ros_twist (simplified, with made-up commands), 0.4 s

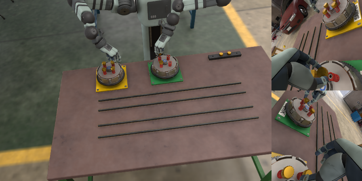R 434 -305 158, -1 0 -100, 50 87 0, 35, tips 12 6 105, 12 72 106, 5 36 62, -9 34 55. L 403 -43 140, 0 -2 -100, -69 73 -2, 10, tips 13 -23 104, 14 -54 105, 6 -38 53, -8 -36 47. Base. Camera 1397 -192 1052, -63 -1 -78, 9 99 -9

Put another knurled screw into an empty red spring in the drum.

right_twist: {linear: {x: 0.000, y: 0.001, z: 0.000}, angular: {x: 0.00, y: 0.00, z: 0.00}}
right_gripper: {position: 0.036}
right_thumb: {thumb_x: 0.000, thumb_y: 0.000, thumb_z: 0.000}
right_index: {index_x: 0.000, index_y: 0.000, index_z: 0.000}
right_middle: {middle_x: 0.000, middle_y: 0.000, middle_z: 0.000}
right_ring: {ring_x: 0.000, ring_y: 0.000, ring_z: 0.000}
left_twist: {linear: {x: 0.002, y: 0.002, z: -0.022}, angular: {x: -0.14, y: 0.17, z: 0.00}}
left_gripper: {position: 0.000}
left_thumb: {thumb_x: 0.000, thumb_y: 0.000, thumb_z: 0.000}
left_index: {index_x: 0.000, index_y: 0.000, index_z: 0.000}
left_middle: {middle_x: 0.000, middle_y: 0.000, middle_z: 0.000}
left_ring: {ring_x: 0.000, ring_y: 0.000, ring_z: 0.000}
cmd_vel: {linear: {x: 0.000, y: 0.000}, angular: {z: 0.000}}
